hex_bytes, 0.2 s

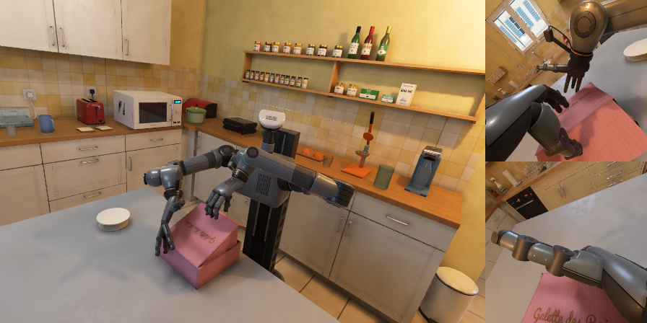R -121 540 719, 78 50 -37, -61 50 -61, 96, tips 122 6 51, 29 108 123, 6 153 101, -20 130 111. L -25 503 825, -10 99 -13, 64 16 75, 69, tips 17 -4 124, 27 -89 125, 6 -90 125, -16 -90 121. Base. Camera 677, 4 34 94, 99 -13 0

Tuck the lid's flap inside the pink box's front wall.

7ED7ED80780080080000080080080080080080080080080080080080080984B8969938077FA47B800800800800800800800800800800800800800800800
